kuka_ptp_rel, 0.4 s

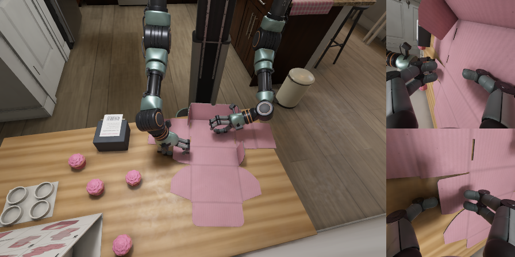R joints 25 1 50 25 -77 -96, 529 -159 796, 0 39 -92, 1 92 39, 44, tips 0 -31 129, 12 30 131, -12 30 131. L joints 4 -5 64 60 -73 -96, 422 -14 827, 8 -88 -47, -23 44 -87, 42, tips 0 29 128, 12 -30 131, -12 -30 131. Torso joints 851. Base. Camera 913 -143 1506, -59 6 -81, 1 100 6

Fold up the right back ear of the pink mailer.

R: PTP_REL {A1 -0.01, A2 -0.09, A3 0.01, A4 0.28, A5 -0.05, A6 -0.02}
R: GRIP(43.7)
L: GRIP(54.4)
L: SET_thumb({thumb_x 0.0, thumb_y -1.8, thumb_z 0.8})
